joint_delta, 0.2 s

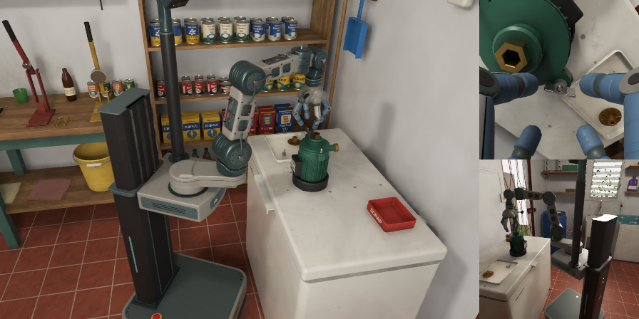R joints -16 -32 6 87 -7 82 -65, 459 332 261, 5 8 -100, -51 86 4, 62, tips 0 -41 158, 40 0 157, 0 40 158, -40 0 157. Torso joints 581. Base. Camera 589 -1018 927, -25 80 -54, 95 31 1

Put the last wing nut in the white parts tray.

R496509495504485496599499t500500500i500500500m500500500r500500500 B500500500
